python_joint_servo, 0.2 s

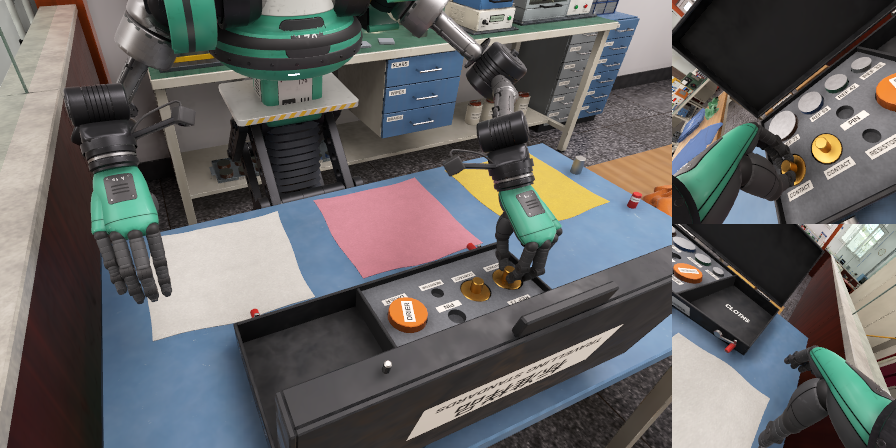R joints -6 35 20 131 38 -86 9, 409 -347 129, 0 1 -100, 100 0 0, 96, tips 15 -12 123, 21 106 124, 4 106 125, -13 107 122, -28 104 102. L joints 48 41 -54 97 30 -68 47, 572 171 59, 1 0 -100, -100 0 -1, 9, tips 15 -33 124, 23 -58 126, 6 -56 125, -10 -43 56, -22 -41 51. Torso joints 280. Base. Camera 925 -301 546, -72 33 -61, 41 91 1
right.servo_j([-0.105, 0.607, 0.352, 2.280, 0.670, -1.499, 0.162])
right.gripper.move(0.096)
right.move_thumb(0.015, -0.012, 0.123)
right.move_index(0.021, 0.106, 0.124)
right.move_middle(0.004, 0.106, 0.125)
right.move_ring(-0.013, 0.107, 0.122)
right.move_little(-0.028, 0.104, 0.102)
left.servo_j([0.845, 0.711, -0.938, 1.688, 0.530, -1.190, 0.825])
left.gripper.move(0.009)
left.move_thumb(0.015, -0.033, 0.124)
left.move_index(0.023, -0.058, 0.126)
left.move_middle(0.006, -0.056, 0.125)
left.move_ring(-0.010, -0.043, 0.056)
left.move_little(-0.022, -0.041, 0.051)
torso.move(0.280)
base.move(0.000, 0.000, 0.000)

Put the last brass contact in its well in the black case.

left.servo_j([0.845, 0.710, -0.939, 1.686, 0.531, -1.191, 0.824])
left.gripper.move(0.000)
left.move_thumb(0.016, -0.038, 0.123)
left.move_index(0.023, -0.056, 0.125)
left.move_middle(0.006, -0.055, 0.125)
left.move_little(-0.021, -0.041, 0.051)
